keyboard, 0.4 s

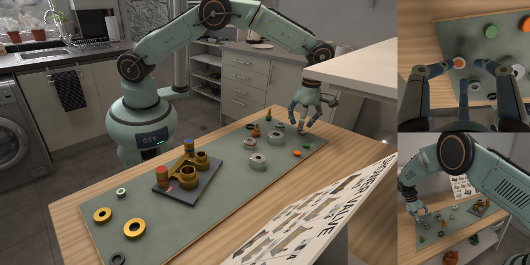R 369 412 737, -1 100 0, -100 -1 -5, 45, tips 0 -30 146, 26 15 147, -26 15 147. Base. Camera 469, -1 51 86, 100 2 0

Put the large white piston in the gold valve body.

> d11 f4 w4 x1
